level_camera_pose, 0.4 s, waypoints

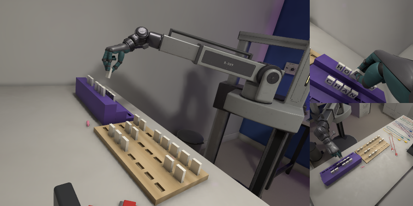R -174 187 902, -17 96 -24, -79 -28 -55, 5, tips 15 37 121, 23 57 122, 6 56 123, -8 28 65, -17 31 57. Base. Camera 1200, 6 33 94, 99 -17 0
R457547475483596476421472445005t500500500i500500500m500500500r500500500l500500500 B500500500

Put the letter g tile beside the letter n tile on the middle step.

R445555493480594472422467446000t501515494i499492497m500492496r500501498l501500500
